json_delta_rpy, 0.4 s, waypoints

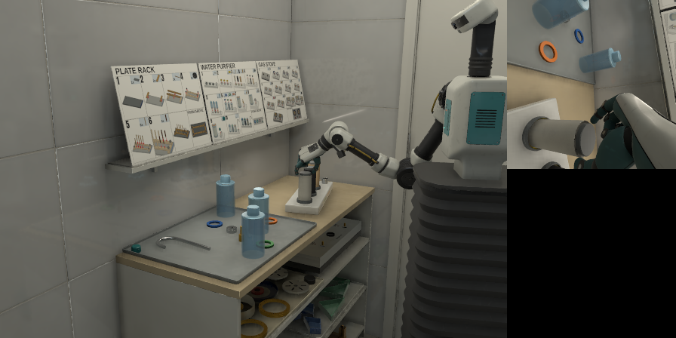R 538 -356 167, 20 -47 -86, 91 42 -2, 37, tips 14 11 124, 15 82 125, 6 44 70, -10 40 61, -22 40 55. Base. Camera 376 1602 654, 19 -95 -24, -98 -19 0

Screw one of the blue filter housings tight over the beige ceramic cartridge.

{"arm": {"position": {"x": 24.2, "y": 39.5, "z": 25.1}, "rotation": {"roll": 4.0, "pitch": 3.8, "yaw": 2.3}, "grip": 0.35, "thumb": {"thumb_x": 1.0, "thumb_y": 2.2, "thumb_z": 0.0}, "index": {"index_x": 0.4, "index_y": -1.8, "index_z": 0.0}, "middle": {"middle_x": 0.0, "middle_y": -0.5, "middle_z": 4.8}, "ring": {"ring_x": 0.0, "ring_y": 0.1, "ring_z": 2.6}, "little": {"little_x": 0.9, "little_y": -1.3, "little_z": 3.3}}, "base": {"forward": -0.8, "left": -0.3, "turn_left": -0.1}}
